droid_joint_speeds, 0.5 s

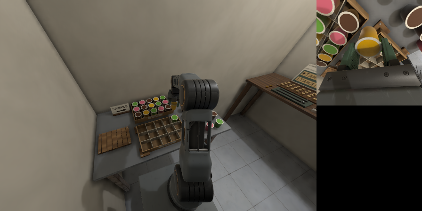R joints 17 27 93 0 60 17, 520 -145 132, 0 0 -100, -56 -83 0, 50. Torso joints 430. Camera 18 141 662, 68 -22 -70, -31 -95 0

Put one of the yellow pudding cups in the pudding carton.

[-0.25, -0.37, 0.68, 0.01, -0.31, 0.53, 0.49, 0.000]
